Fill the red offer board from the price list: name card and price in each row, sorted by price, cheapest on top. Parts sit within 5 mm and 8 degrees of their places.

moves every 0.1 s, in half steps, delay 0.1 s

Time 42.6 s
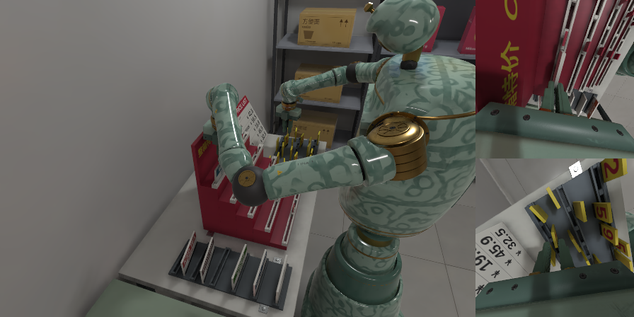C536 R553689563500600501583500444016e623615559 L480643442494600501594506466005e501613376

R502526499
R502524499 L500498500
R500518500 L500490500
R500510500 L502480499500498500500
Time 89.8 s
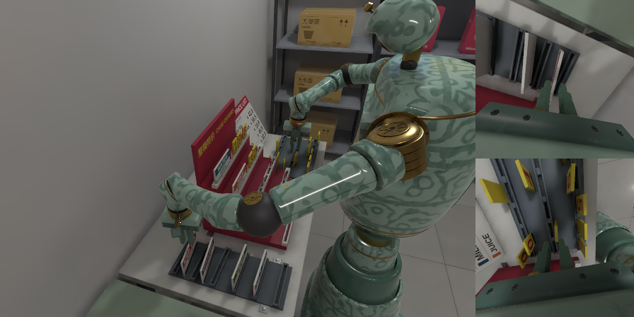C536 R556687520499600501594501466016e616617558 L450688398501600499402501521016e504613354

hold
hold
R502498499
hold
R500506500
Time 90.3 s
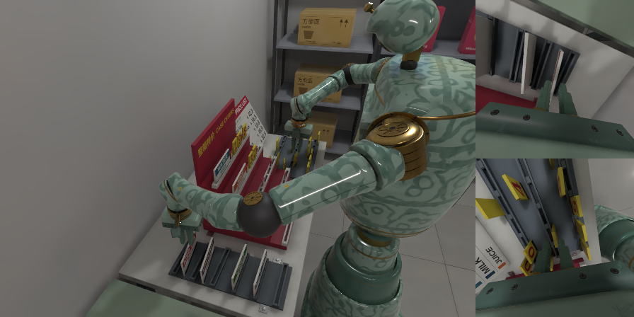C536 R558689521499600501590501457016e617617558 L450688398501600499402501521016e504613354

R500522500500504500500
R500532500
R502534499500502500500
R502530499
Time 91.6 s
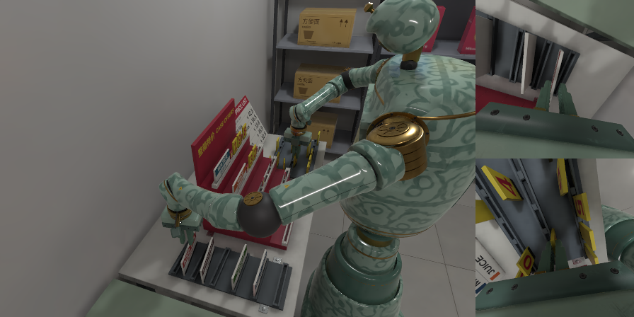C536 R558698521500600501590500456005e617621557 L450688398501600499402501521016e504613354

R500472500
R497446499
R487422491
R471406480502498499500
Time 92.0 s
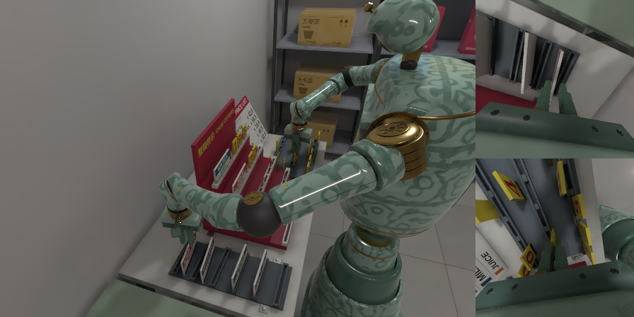C536 R557692521499600501590501455005e617618558 L450689398501600499402501521016e504613354

R450404468501496497500
R429412455499494498500
R417420448500492500500
R413424445500492500500
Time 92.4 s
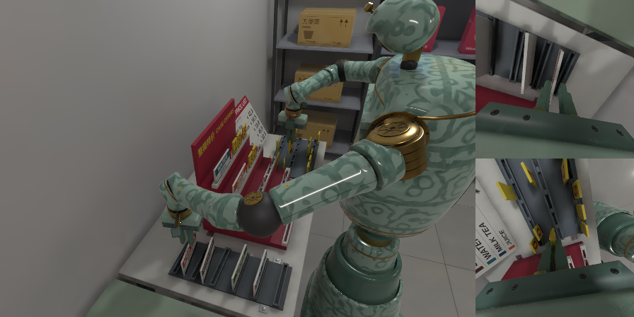C536 R547672515500600501591500458005e605612557 L450688398501600499402501521016e504613354

R412426443500492500500
R412428443498494501500
R415430444499494503500
R421434448501494502500
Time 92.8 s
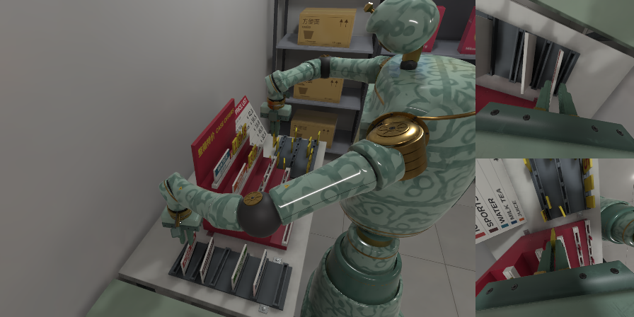C536 R528656503501600501593500463005e583604549 L450689398501600499402501521016e504613354

R437448458501494502500
R460466474
R482484489
R494494496
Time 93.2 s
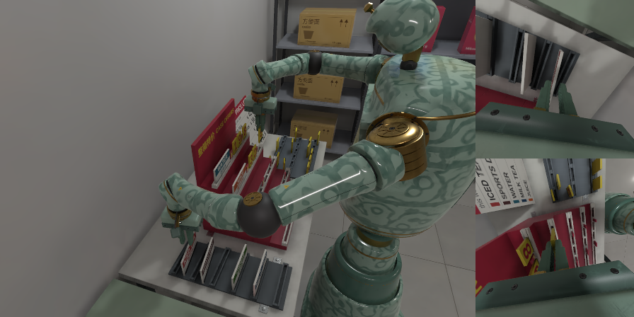C536 R514645494500600502594500466005e570596539 L450689398501600499402501521016e504613354

hold
hold
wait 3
R503500501
hold
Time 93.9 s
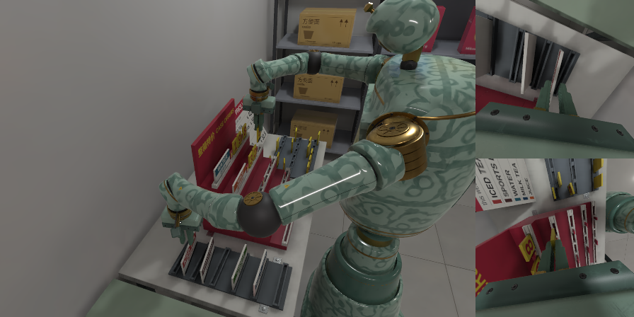C536 R513645494500600501594501466005e569596538 L450689398501600499402501521016e504613354

hold
hold
R503508501500498500500
R502520499
R502536499
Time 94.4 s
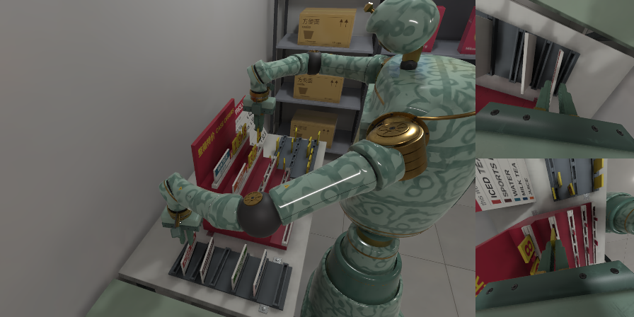C536 R513646494500600501594501467005e569596539 L450689398501600499402501521016e504613354

R500544500
R500538500
R502528499
R502522499
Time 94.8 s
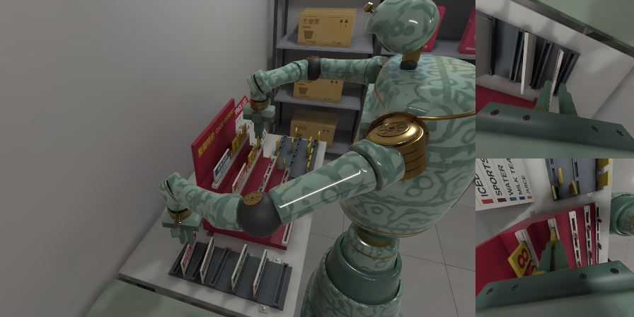C536 R513654494500600501594501467005e570602538 L450689398501600499402501521016e504613354

R500518500
R500514500
R502508499
R502502499
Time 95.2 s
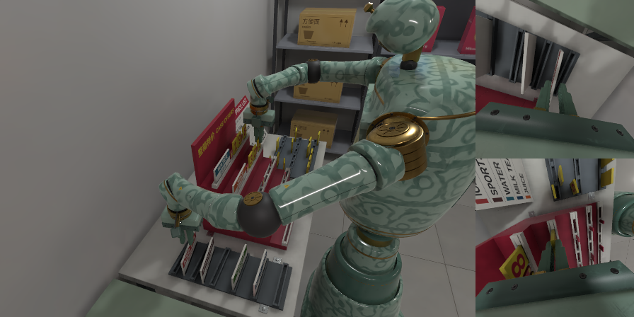C536 R513658494500600501594501467005e570605538 L450689398501600499402501521016e504613354

Re499508498
hold
R500500500
R500500500500500500511 L502500499
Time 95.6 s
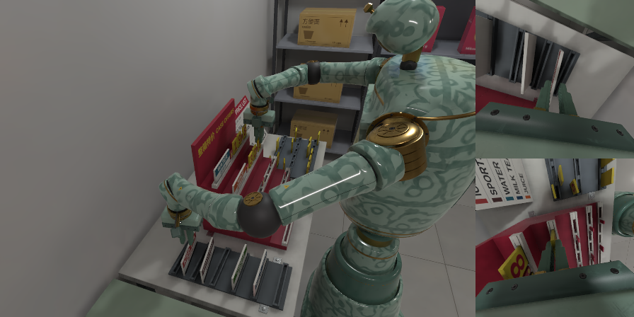C536 R513658494500600501594501467005e570606538 L450689398501600499402501521016e504613354

L502514499
L502528499500498500500
L500534500
R502498499 L500534500
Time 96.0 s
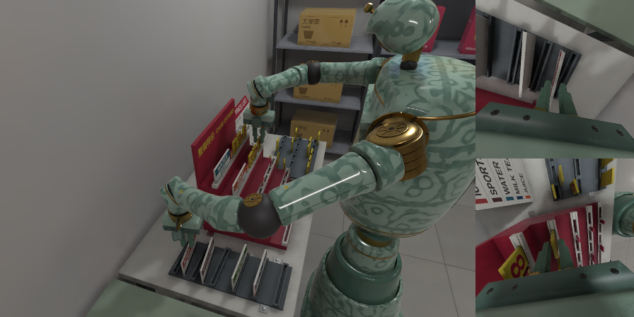C536 R513658494500600501594501467016e570606538 L450693397501600499402501520016e504615355

R502492499 L500526500
R503480501 L502514499
R503456503 L502506499
R508436507 L503502501498500501484
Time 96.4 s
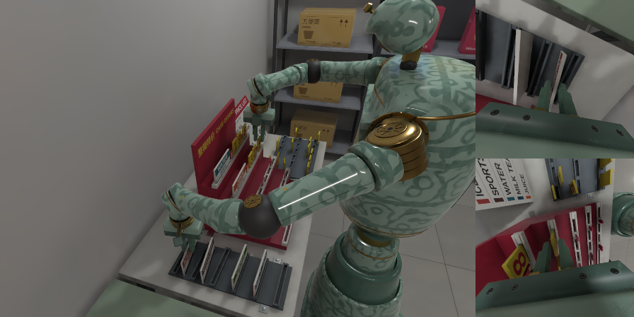C536 R513655494500600501594501467016e570605538 L450698397501600499402501520016e504618357

R521442526500498500500 L501500502
R536462545
R551500564499496498500
R561536576
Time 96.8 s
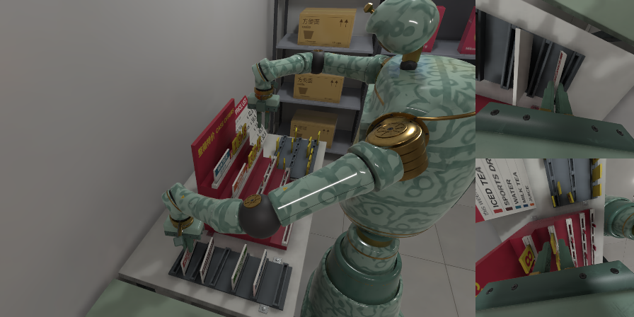C536 R519645501499600501595501468016e574597543 L450698398501600499402501520005e504618357

R563560581500496500500 L501494497
R563568579500496500500 L502484499
R562570577500496500500 L503458501
R562570577502496499500 L505432502
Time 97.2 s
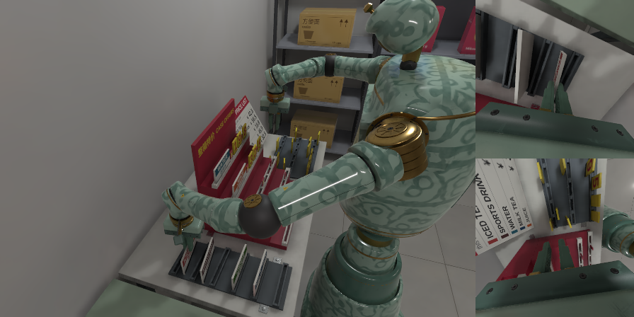C536 R532658518500600501596500471016e592605554 L451695398500600499402501520005e504617357

R562570577502496499500 L512406508502502499500
R562570577500496500500 L524390513
R562568577500496500500 L532384518499502498500e496440473
R562568577500496500500 L538382520499502498500
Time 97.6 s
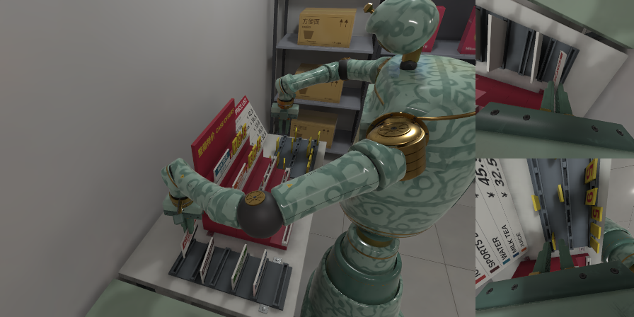C536 R546674535500600501597500474016e611611559 L454675400500600499402500521005e504609350

R557564573500496500500 L539382522499504498500
R551556563500496500500 L539382524
R536540545 L539382524499502498500
R521522526503498501500 L541382523499504498500
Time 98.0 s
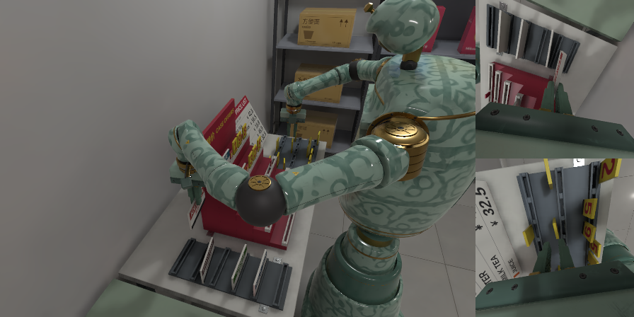C536 R557687550501600500597499477016e625613560 L462649405500600499403500523005e503596346

R509508511 L544390524
L548406529499504498500
L561446538499504498500
L574490546499506498500
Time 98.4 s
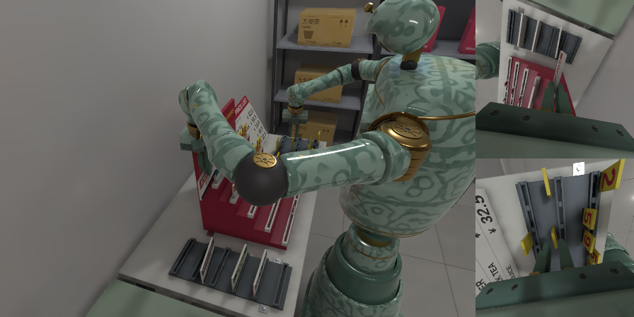C536 R559689552500600501598500478016e627613560 L472628411500600499403500525005e503584347

L583532552502506499500
L586558553502506499500
L586574553502506499500
L581580551502506499500
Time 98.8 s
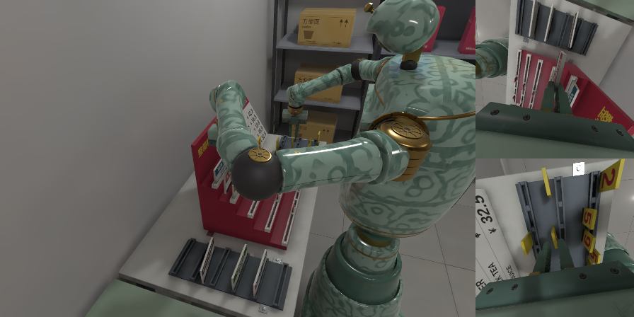C536 R559689552500600501598500478016e627613560 L489636422500600499404500529005e502584351

L574580546501506497500
L566574538501506497500
L548556529
L530534517
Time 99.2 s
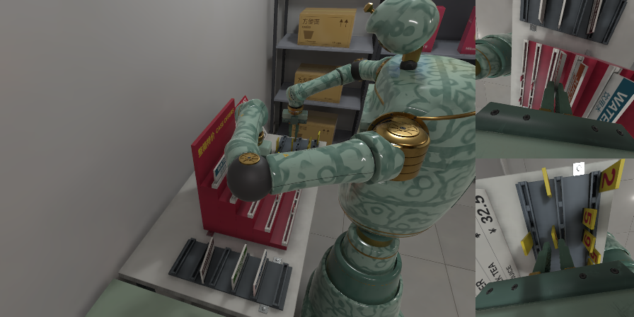C536 R559689552500600501598500478016e627613560 L504653431501600499406501533005e499593359

L512514508
hold
hold
hold
L499510498
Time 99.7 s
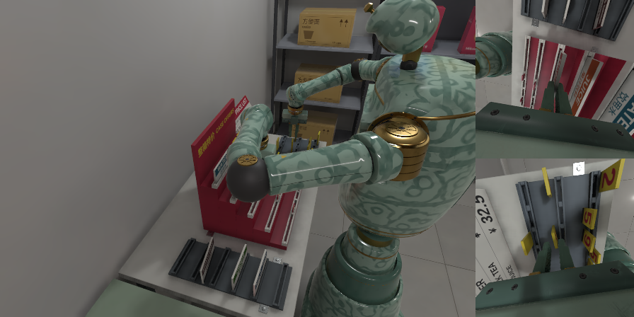C536 R559689552500600501598500478016e627613560 L507656433501600499406501534005e499596362

L499522498
L498534496501502502500
L501542497
L501538497
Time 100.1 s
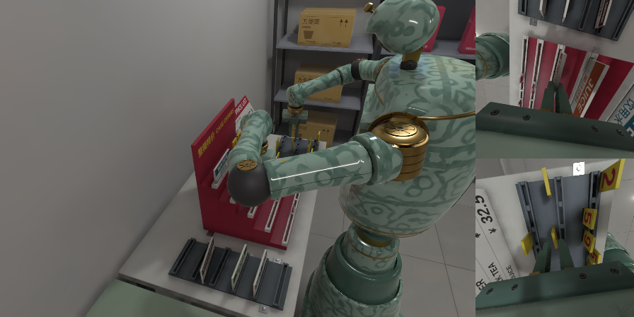C536 R559689552500600501598500478016e627613560 L506662432500600499406500534005e499599361

L500528500
L500522500
L502518499
L502514499
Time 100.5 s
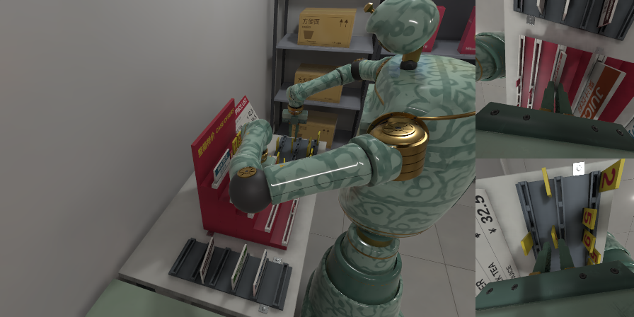C536 R559689552500600501598500478016e627613560 L506668432500600499406500534005e500603361

L500508500
hold
hold
hold
R501514497 L502500499500500500511
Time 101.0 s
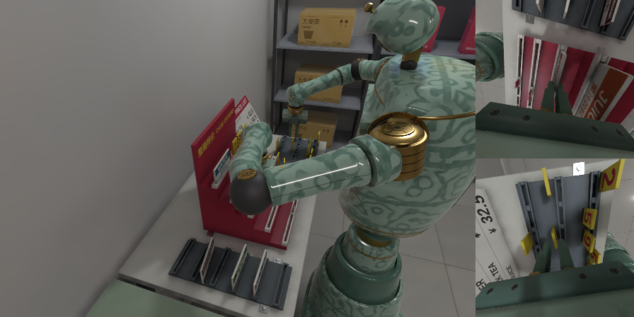C536 R559689552500600501598500478016e627613560 L506670432500600499406500534005e500605362

R501528497500502500500
R500534500
R500534500 L500498500
R500526500500500500500 L500492500
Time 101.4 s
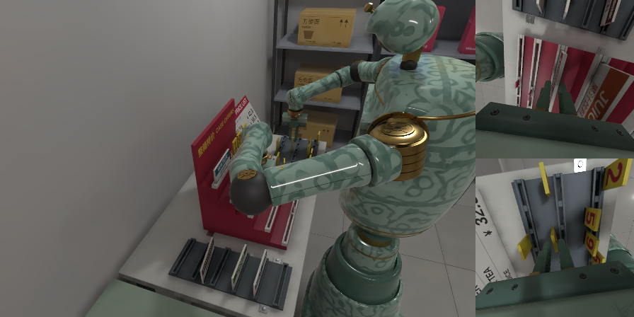C536 R559694552500600501597500477016e626615560 L506670432500600499406500534016e500605362

R502516499 L499482498
R502506499 L501462497
R500502500500500500484 L501442493
L501436478
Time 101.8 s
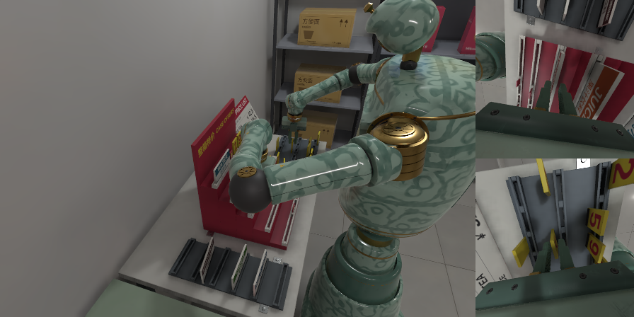C536 R559698552501600501597500477016e626617559 L506666432500600499406500534016e500602361

L500448456
L500476428
L500506408
R502494499 L499532402
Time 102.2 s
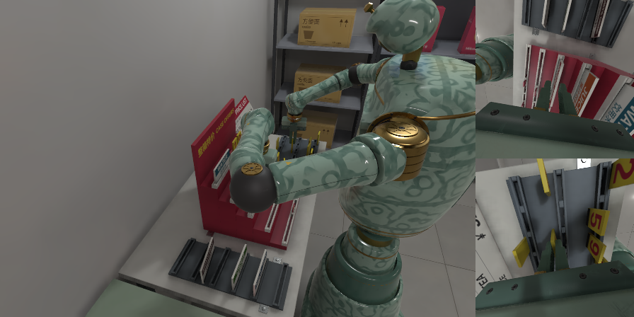C536 R559698552501600501597500477005e626617559 L506656423500600500406500534016e501595351

R501484497 L500550403
R499460498 L500564410
R497438493 L500572414
R490424474 L498576415
